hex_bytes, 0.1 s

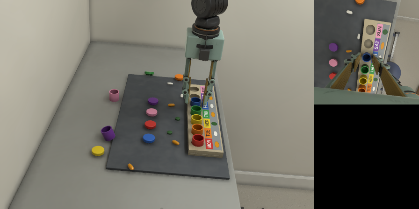R 187 698 1167, 0 100 0, 100 0 -5, 50. Base. Camera 766, 4 54 84, 100 -7 0

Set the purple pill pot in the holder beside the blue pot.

7C47AA78E8057F4780B71800800800
